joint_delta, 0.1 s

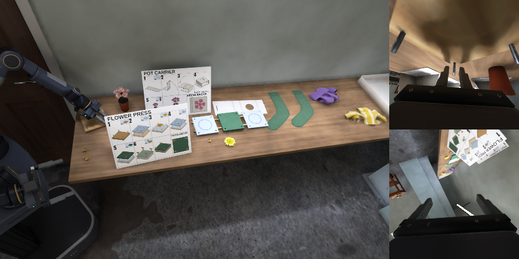R joints 80 -40 -17 146 78 73 74, 236 -389 384, 96 -22 -19, 28 90 33, 110. L joints -5 60 -3 89 65 20 61, 588 14 44, 34 -58 -75, 87 50 1, 24. Torso joints 567. Base. Camera 234 -914 1172, 49 36 -79, 68 -72 9

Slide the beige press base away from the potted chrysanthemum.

L500500500500500500500476
